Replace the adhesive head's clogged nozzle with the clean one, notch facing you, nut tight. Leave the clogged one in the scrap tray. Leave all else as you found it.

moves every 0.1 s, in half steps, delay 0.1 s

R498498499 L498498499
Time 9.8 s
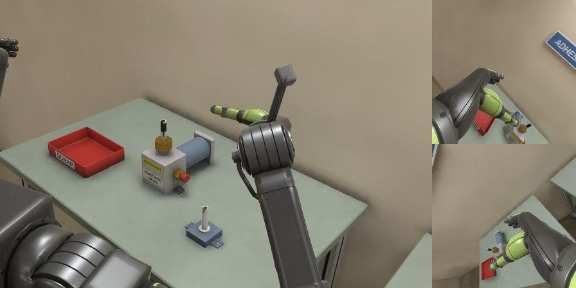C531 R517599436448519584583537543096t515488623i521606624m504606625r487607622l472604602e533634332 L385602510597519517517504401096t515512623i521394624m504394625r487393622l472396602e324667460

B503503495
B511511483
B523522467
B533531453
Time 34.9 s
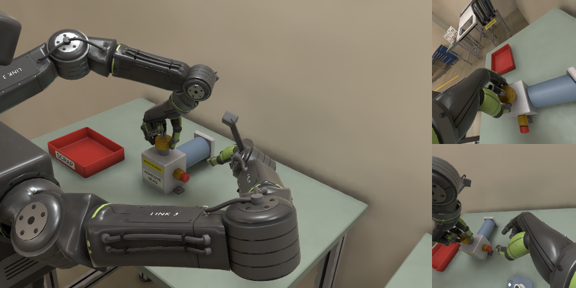C531 R509649478438557554566500575017t515524624i515569625m506544574r490540566l479539560e517602361 L473657511499600500591501458037t514479624i524427626m505428625r490457556l478458551e423598501

Lt506472492i497518495m500513496
hold
L498498499498502499500t503484497i499510498m500507498
L497498497498508499500t500499500i500501500m501501500
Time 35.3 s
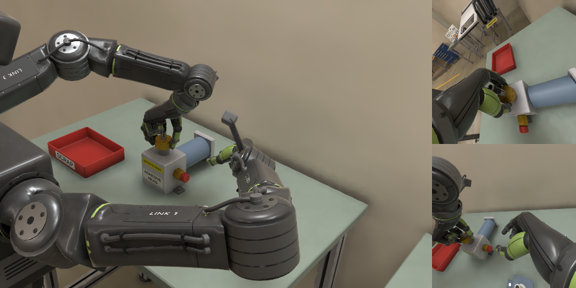C531 R509648478438557554566500575017t515524624i515569625m506544574r490540566l479539560e517602361 L473657511499600500591501458036t514479624i523426626m505428625r490457556l478458551e424598501

L494498498497532500500t500502500i500498500m501498500e489502520
L494500498496574502500t500504500i500496500m501496500e470512545
L497498500497604500500t500506500i500494500m500493500r500501502l500501501e456480544
L496496502500614500500r500501504l500501504e445446532
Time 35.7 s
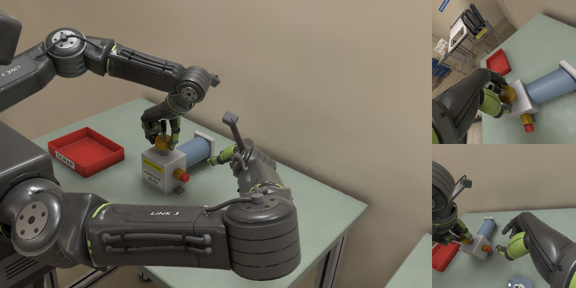C531 R509649478438557554566500575017t515524624i515569625m506544574r490540566l479539560e517601361 L473657511499600499576500435042t515481624i524424626m506426626r490457556l478458551e420598506

L493496502502614501500i500498500m500497500r500502507l501502506
L494498501499614502500i500501500
L496498502499614502500r500500502l500500502
L497498503499614502500r500500502l500500502
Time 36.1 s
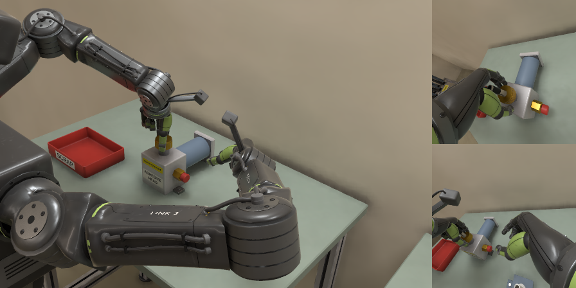C531 R509648478438557554566500575017t515524624i515569625m506544574r490540566l479539560e517601361 L473657511499600500499500400051t514486624i524420626m506420626r490459562l479461556e405590515

L499498502497614500500r500500502e410518556
L499498502497612500500r500501503l501501502
L496498502498606499500r500500502
L499498502498594499500l500500501e443534531
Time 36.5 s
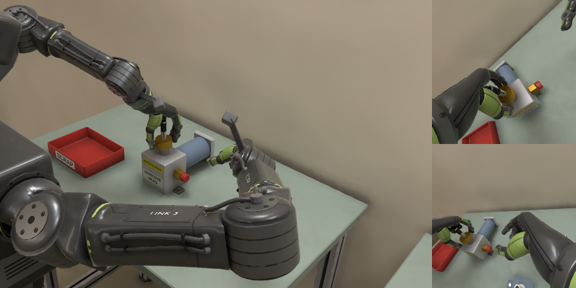C531 R509649478438557554566500575017t515524624i515569625m506544574r490540566l479539560e517602361 L473657512499600500424499435051t515486624i524420626m506420626r490460565l479461558e386593526

L500500503498582499500r500500501
L500500503497576500500
L499498502497576500500e491540514
L499498502498576499500
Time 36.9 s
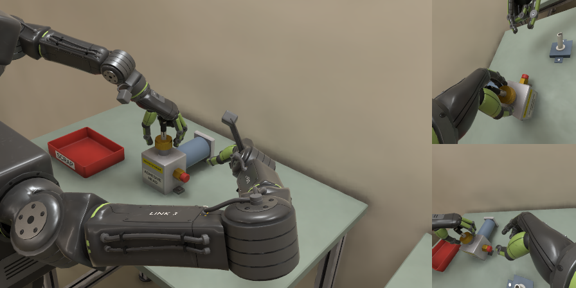C531 R509648478438557554566500575017t515524624i515569625m506544574r490540566l479539560e517602361 L473657512499600501400499495051t515486624i524420626m506420626r490460566l478461559e377601532

L500498500500576500500e519544505
L500500500500582500500
L500498500500588500500
L498500499499596502500e571534480
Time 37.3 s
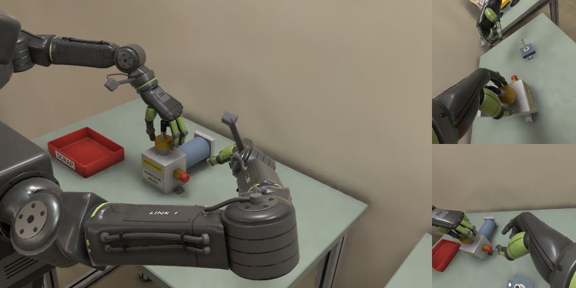C531 R509648478438557554566500575017t515524624i515569625m506544574r490540566l479539560e517602361 L473656512500600501414500551051t515486624i524421626m506420626r490460566l478461559e381610533

L500498497499608502500
L500498497500614500500
L497500497500616500500e613500432
L495498496500582500500
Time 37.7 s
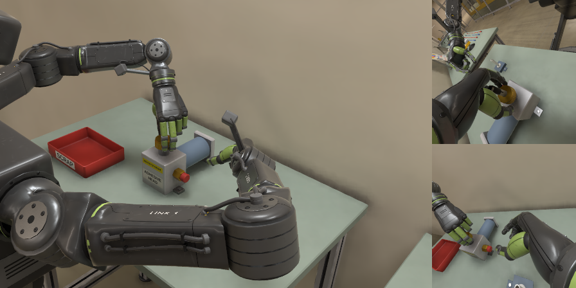C531 R509648478438557554566500575017t515524624i515569625m506544574r490540566l479539560e517602361 L474657512501600500475500597051t515486624i524421626m506420626r490460566l478461559e399617527

L497496497502534501500
hold
L495498503
hold
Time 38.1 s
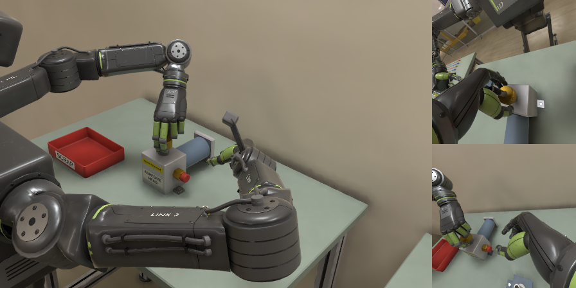C531 R509648478438557554566500575017t515524624i515569625m506544574r490540566l479539560e517602361 L474657512500600499512501599051t515486624i524421626m506420626r490460566l478461559e410616520

hold
Lt500491500i500506500m500506500
Lt500489500
L496498499501498498500t500495500i500506500m500506500
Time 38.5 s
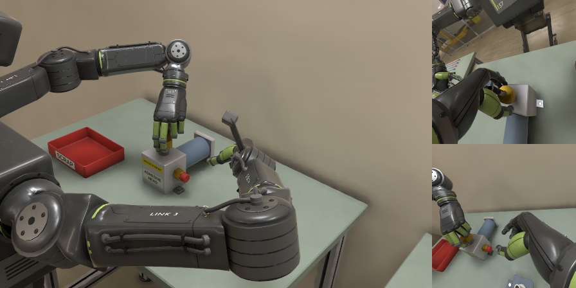C531 R509648478438557554566500575017t515524624i515569625m506544574r490540566l479539560e517602361 L474657512500600500511500599048t515484624i524422626m506422626r490460566l478461559e410616520

L496498499501494498500t500501500i500502500m500506500
L497498500500486500500t502485497i499509498m500507498r500500499l501500499
L496498502500474500500t504468491i498517496m500513495r500500497l501500497
L496498502500440500500t505459484i498521494m499518492
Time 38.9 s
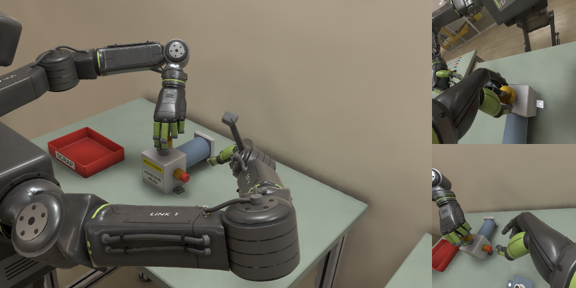C531 R509648478438557554566500575017t515524624i515569625m506544574r490540566l479539560e517602361 L474656512500600500506500600038t514480624i524426626m506428626r490460566l479461559e408616521

L496498502501406498500t505463486i498520494m499516493r500500497l501500497e409498554
L496498502500388497500t505465487m499516494r500500497
L496498502500386497500t504468489i498519495m500515495r500500497l500500498e401474538
L494498501500398497500t504472491i498517496m500513496r500500497l500500498
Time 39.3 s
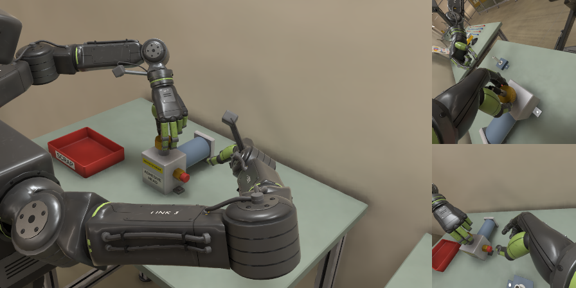C531 R509648479438557554566500575017t515524624i515569625m506544574r490540566l479539560e517601361 L474657512500600501447499585035t514478624i524427625m506428625r490460562l479461556e391615530

L496498499500410497500t503475493i498515497m500512497r500500497l500499498e445442507
L496498499500416500500t504479495i498513497m500510497l500499498
L494498501500420500500t504481496i498512498m500509498r500499498l500499498
L494498501501422498500t504482496i498511498m500508497
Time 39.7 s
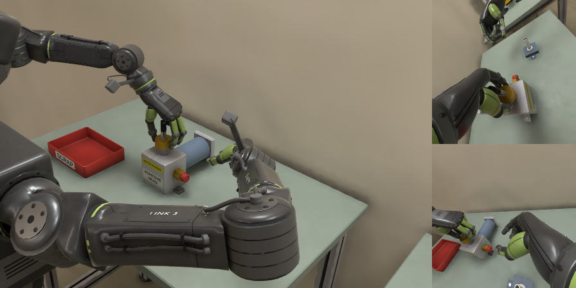C531 R509648478438557554566500575017t515524624i515569625m506544574r490540566l479539560e517602361 L473656512499600501405499530036t513478624i524427625m506428625r490460559l479460553e378604532

L494498501501424498500r500499498l500499499
L496498499501422498500t503480495i498512497m500509497r499499499e520474485
L497498497501420498500t504477494i498514497m500511497l500499499e532510495
L497498497500414500500t504474493i498516497m499512496r500498499
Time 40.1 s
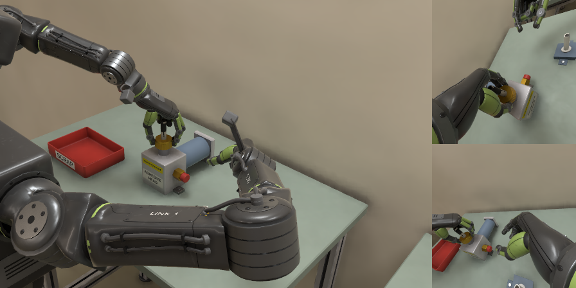C531 R509648478438557554566500575017t515524624i515569625m506544574r490540566l479539560e517602361 L473656512500600500404500473036t514479624i524426626m506428625r490459557l478459551e379594529

L497498497500400500500t504473492i498516496m499513496
L497498497503390500500
L498498496503386500500m500512496
L498498496502384501500t504474493m500511496e594490440
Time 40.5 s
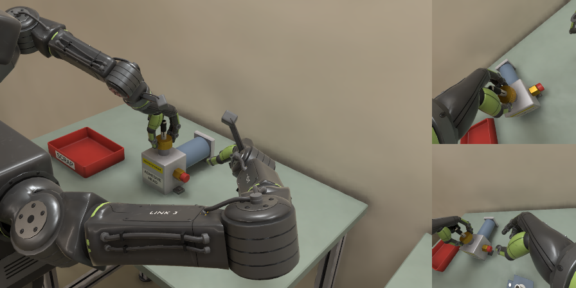C531 R509648478438557554566500575017t515524624i515569625m506544574r490540566l479539560e517602361 L473656512500600499445500416036t514479624i524427626m506429625r490457556l478458551e392593524

L497498495502384501500e589492433
L497498495502384501500t505475493i499514497
L498498496500386500500
L499496494500386500500t505477494m500510497
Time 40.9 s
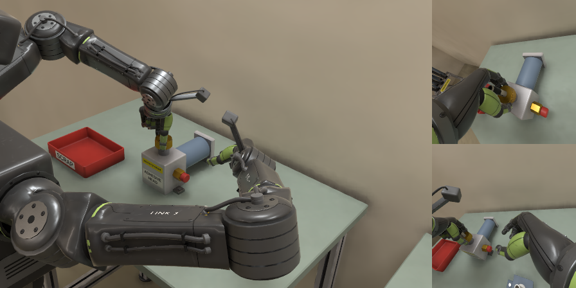C531 R509649478438557554566500575017t515524624i515569625m506544574r490540566l479539560e517602361 L473656511500600500528500404036t514479624i524427626m506429625r490457556l478458551e411592512

L497498495502386501500e560530446
L498498496500408500500i498513497e543506448
L498496496500452500500t503478494m500509497
L497498497500486500500
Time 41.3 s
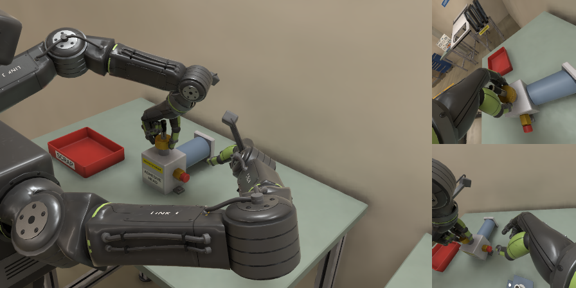C531 R509649478438557554566500575017t515524624i515569625m506544574r490540566l479539560e517601361 L473656511500600500588500453036t515479624i524427626m506428625r490457556l478458551e422597502

hold
Lt503476494i498515497m500511497
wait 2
L494498498
hold
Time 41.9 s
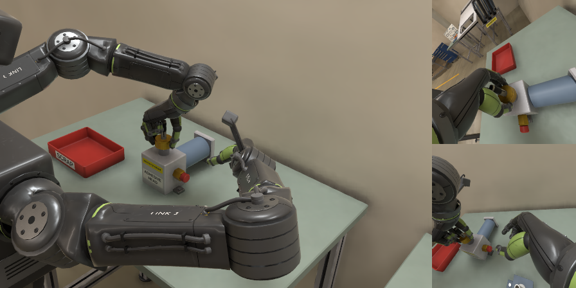C531 R509648478438557554566500575017t515524624i515569625m506544574r490540566l479539560e517601361 L473656511500600500591500458036t516478624i524427626m507428626r490457556l478458551e423597501

Lt502478495i498514497m499510497
hold
Lt502478495i498513497m499509497
Lt501483496i498510498m500507498
L496498499499504502500t500493499i499504499m500503499
L497498500499516502500t500501500i500499500m500499500
L494500501499552502500t500503500i500497500m500497500e481508529
